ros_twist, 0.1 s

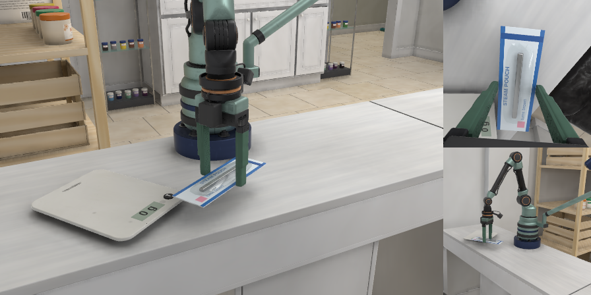R 247 -92 57, -1 0 -100, 88 48 -1, 64. Camera 897 -397 402, -84 39 -38, 43 90 -2

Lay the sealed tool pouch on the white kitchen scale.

twist: {linear: {x: -0.078, y: -0.215, z: 0.004}, angular: {x: 0.01, y: 0.00, z: 0.11}}
gripper: {position: 0.063}
